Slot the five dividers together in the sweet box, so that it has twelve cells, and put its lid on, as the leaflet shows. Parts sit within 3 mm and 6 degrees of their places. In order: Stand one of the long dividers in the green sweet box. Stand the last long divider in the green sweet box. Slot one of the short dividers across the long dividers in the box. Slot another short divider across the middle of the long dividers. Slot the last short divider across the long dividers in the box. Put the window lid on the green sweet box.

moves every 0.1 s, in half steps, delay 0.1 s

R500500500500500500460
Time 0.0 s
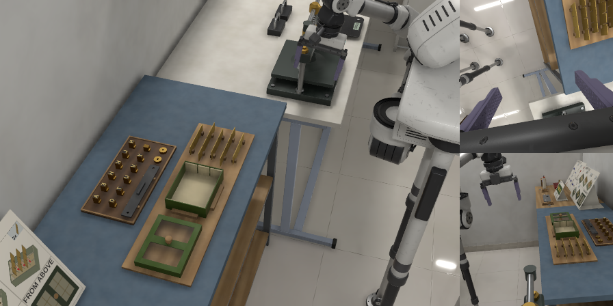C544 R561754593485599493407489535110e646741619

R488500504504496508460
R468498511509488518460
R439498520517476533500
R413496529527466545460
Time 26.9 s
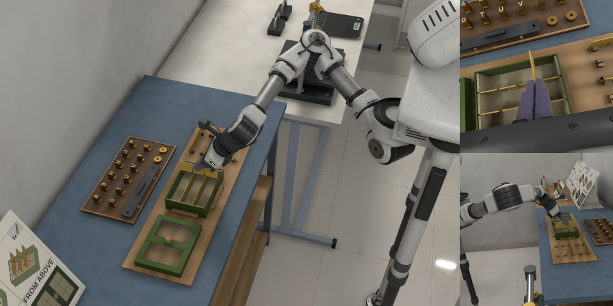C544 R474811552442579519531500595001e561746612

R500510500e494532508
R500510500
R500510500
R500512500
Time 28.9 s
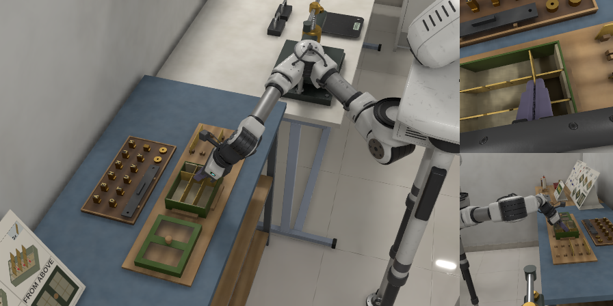C544 R474822552442579519531500595001e558756614

R500504500
hold
hold
R500500500
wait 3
R500500500500500500519
hold
hold
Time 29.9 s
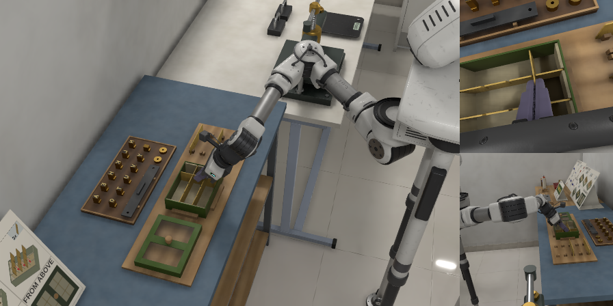C544 R474822552442579519531500595001e558756614

hold
hold
hold
R500498500
R500488500
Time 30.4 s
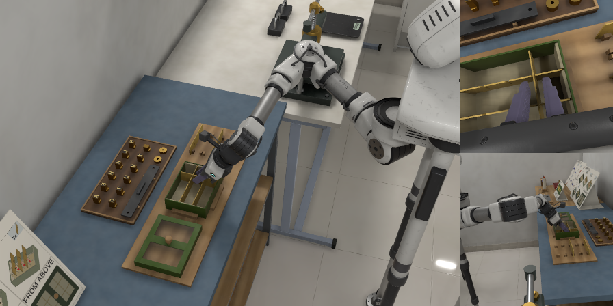C544 R474822552442579519531500595020e558756614

R500470500
R502448504500496500500
R504438512500486500500
R507452530500466502500
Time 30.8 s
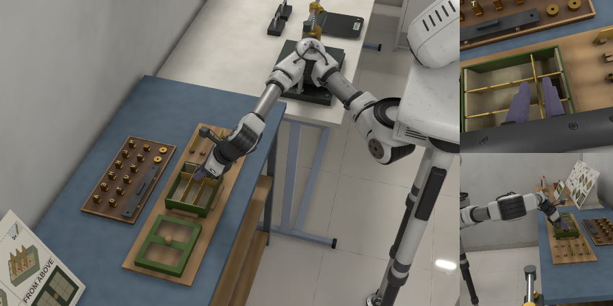C544 R474817552442579518530500595020e559754614

R511476546500446502500
R514494556500434502500
R518500557500432500500
R518500557500432500500
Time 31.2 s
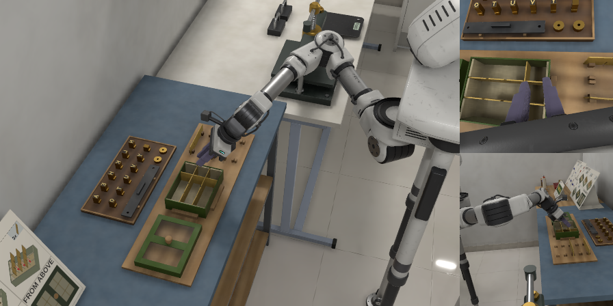C544 R476811560439579499498500600020e576754624

R518498557500432502500
R518498559498430502500
R520500559498430502500
R522500557500430502500
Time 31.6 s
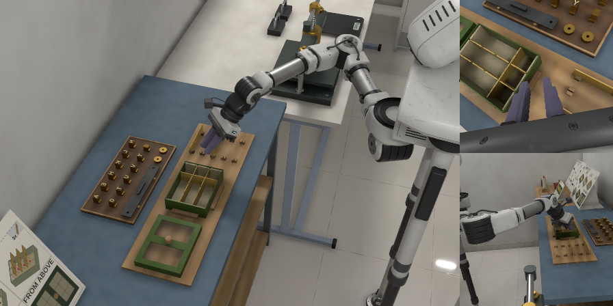C544 R479810570444579474458500591020e592764631

R524500557500432502500
R524500557500434502500
R522504553500438500500
R521512545500446500500
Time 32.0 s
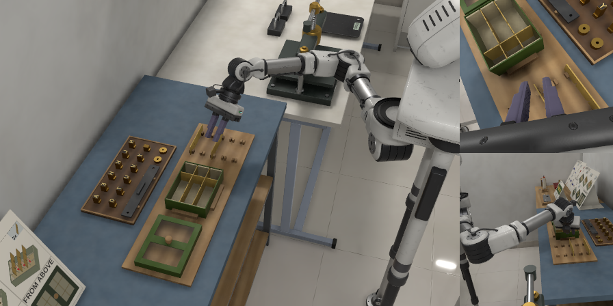C544 R485810583464578448418500558020e594778632

R515522534500458500500
R509528522502476500500
R504530508
hold
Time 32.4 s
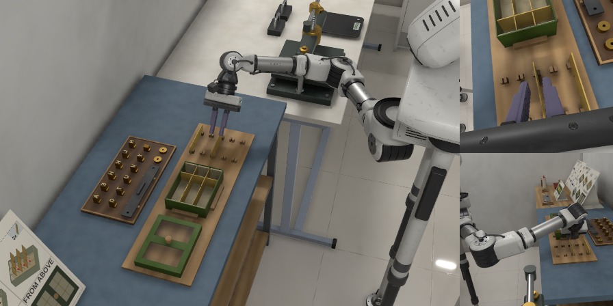C544 R488813590479577440405500532020e589783631

R500508500
hold
hold
R500502500
R500508500
